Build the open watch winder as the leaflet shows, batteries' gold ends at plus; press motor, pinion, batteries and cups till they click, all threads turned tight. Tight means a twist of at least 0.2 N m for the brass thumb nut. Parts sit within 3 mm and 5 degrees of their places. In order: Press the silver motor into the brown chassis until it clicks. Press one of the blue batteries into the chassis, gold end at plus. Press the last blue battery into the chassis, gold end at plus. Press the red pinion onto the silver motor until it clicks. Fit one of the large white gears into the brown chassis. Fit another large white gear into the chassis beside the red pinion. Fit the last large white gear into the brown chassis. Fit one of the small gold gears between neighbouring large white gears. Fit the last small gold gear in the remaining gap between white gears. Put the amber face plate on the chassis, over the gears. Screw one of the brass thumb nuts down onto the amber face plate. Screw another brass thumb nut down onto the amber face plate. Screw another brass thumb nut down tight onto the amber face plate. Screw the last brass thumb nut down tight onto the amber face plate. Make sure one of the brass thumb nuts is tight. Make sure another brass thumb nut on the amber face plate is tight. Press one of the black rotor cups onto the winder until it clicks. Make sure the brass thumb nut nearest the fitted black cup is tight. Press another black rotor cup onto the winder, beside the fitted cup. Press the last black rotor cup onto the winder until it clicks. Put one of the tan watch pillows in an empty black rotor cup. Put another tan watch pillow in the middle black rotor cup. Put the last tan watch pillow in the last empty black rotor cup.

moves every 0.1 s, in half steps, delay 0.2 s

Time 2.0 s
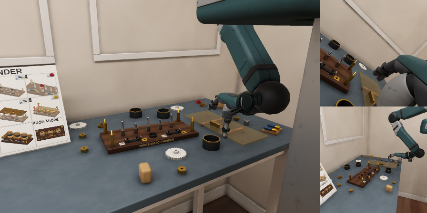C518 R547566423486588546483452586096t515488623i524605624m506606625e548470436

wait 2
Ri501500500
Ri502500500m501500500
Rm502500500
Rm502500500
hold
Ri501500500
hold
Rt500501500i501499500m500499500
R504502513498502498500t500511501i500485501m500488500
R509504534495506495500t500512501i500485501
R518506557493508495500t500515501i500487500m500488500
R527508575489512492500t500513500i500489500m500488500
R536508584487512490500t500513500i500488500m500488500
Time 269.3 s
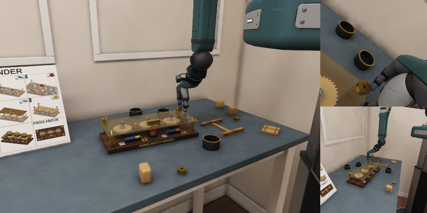C518 R524575483501600499468501595015t515526624i515568626m506544574e539434446

R449500489500488500500
R487498488500496500500t506507500
R526500491500506500500t504509499
R531500494t502506499
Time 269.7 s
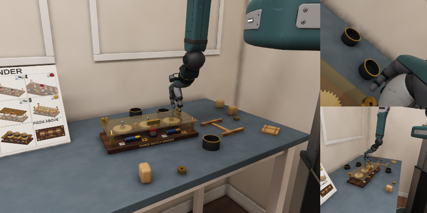C518 R515575482502600499461502592020t514521625i515568625m506544574e535434444

hold
R502500499
Rt499502500
Rt499501500
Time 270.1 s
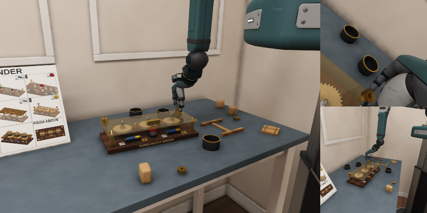C518 R519575481502600499464502593013t517527624i515568625m506544574e537434445

hold
Rt499500500
R499500502
Rt498499500
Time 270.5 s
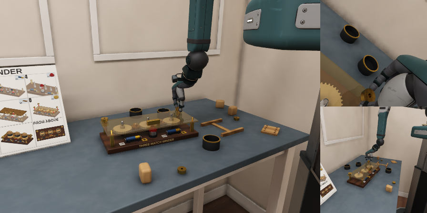C518 R520575481502600499464502593013t516528624i515568625m506544574e537434445

hold
hold
hold
R515500490500504500500t499500500
R527500485500506500500
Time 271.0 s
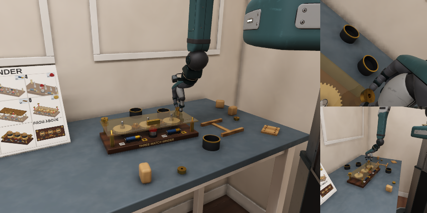C518 R520575482502600499464502593014t515526624i515568625m506544574e537434445

R529500500500506500500t500499500
R522500519500506500500
R490500526500500500500
R458500521500492500500
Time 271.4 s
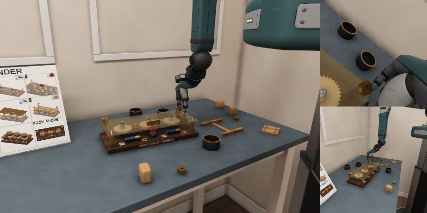C518 R525575481501600499468502595015t514526624i515568626m506544574e540434446

R443500504500488500500
R446500486500488500500t502502500
R471498477t507507500
R503500474t506509499
